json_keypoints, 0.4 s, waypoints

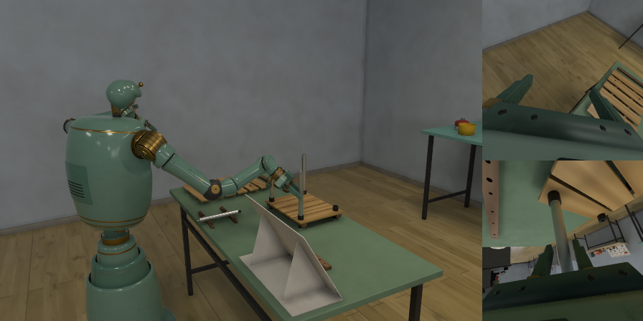R 571 -639 163, 26 -71 -66, 94 35 0, 38. L 533 407 364, 77 17 -61, 20 -98 -1, 110. Base. Camera -896 -1576 828, 72 63 -28, 65 -76 -4
{"right": {"points": [539.3, -553.9, 241.2, 544.1, -648.9, 162.5, 598.2, -628.7, 162.6]}, "left": {"points": [439.9, 387.6, 437.3, 546.0, 343.7, 363.5, 519.6, 471.0, 364.5]}, "base": [0.0, 0.0, 0.000]}

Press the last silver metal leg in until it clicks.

{"right": {"points": [531.8, -532.4, 246.6, 537.4, -629.0, 169.9, 590.5, -606.4, 167.1]}, "left": {"points": [440.1, 387.7, 436.9, 546.2, 343.9, 363.0, 519.8, 471.2, 364.0]}, "base": [-0.1, -0.1, 0.000]}
